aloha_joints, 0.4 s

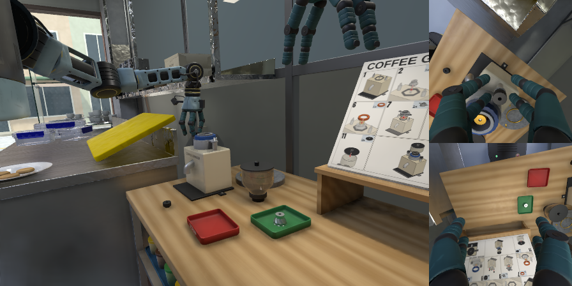R joints 98 12 -74 57 -93 109 136, 564 -78 389, 0 0 -100, 0 100 0, 112, tips 19 -66 131, 19 66 131, -19 66 131, -19 -66 131. L joints 59 59 -47 65 -114 100 43, 506 512 204, -6 6 -100, 70 72 0, 33, tips 18 25 131, 19 -25 131, -19 -24 131, -19 23 131. Torso joints 738. Base. Camera 256 -387 324, 35 92 -18, 93 -36 -6
[1.025, 1.038, -0.825, 1.127, -1.987, 1.744, 0.758, 0.30, 0.018, 0.025, 0.131, 0.019, -0.025, 0.131, -0.019, -0.024, 0.131, -0.019, 0.023, 0.131, 1.716, 0.207, -1.296, 0.994, -1.619, 1.903, 2.369, 1.00, 0.019, -0.066, 0.131, 0.019, 0.066, 0.131, -0.019, 0.066, 0.131, -0.019, -0.066, 0.131, 0.738, 0.000, 0.000, 0.000]

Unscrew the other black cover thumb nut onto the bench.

[1.062, 1.060, -0.898, 1.141, -1.968, 1.647, -0.193, 0.28, 0.019, 0.024, 0.131, 0.019, -0.024, 0.132, -0.019, -0.023, 0.131, -0.019, 0.023, 0.131, 1.716, 0.207, -1.296, 0.993, -1.619, 1.903, 2.369, 1.00, 0.019, -0.066, 0.131, 0.019, 0.066, 0.131, -0.019, 0.066, 0.131, -0.019, -0.066, 0.131, 0.738, 0.000, 0.000, 0.000]
